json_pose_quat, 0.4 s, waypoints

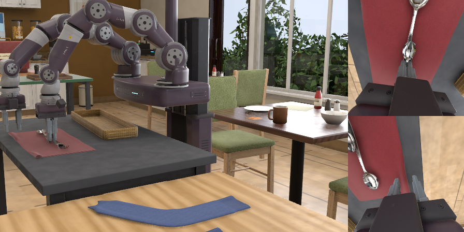R 576 -107 38, 0 0 -100, 100 -1 0, 35. L 477 54 23, 0 -1 -100, -100 6 0, 5. Base. Camera 898 1530 372, -53 -83 -18, -85 53 0
{"right": {"position": [0.576, -0.107, 0.038], "rotation": [0.000, 0.709, 0.705, 0.000], "gripper": 0.035}, "left": {"position": [0.477, 0.054, 0.023], "rotation": [0.002, 0.687, -0.727, 0.005], "gripper": 0.005}, "base": [0.000, 0.000, 0.000]}

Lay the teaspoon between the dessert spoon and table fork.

{"right": {"position": [0.575, -0.108, 0.038], "rotation": [0.001, 0.710, 0.704, 0.000]}, "left": {"position": [0.477, 0.053, 0.023], "rotation": [0.001, 0.684, -0.730, 0.006], "gripper": 0.020}}
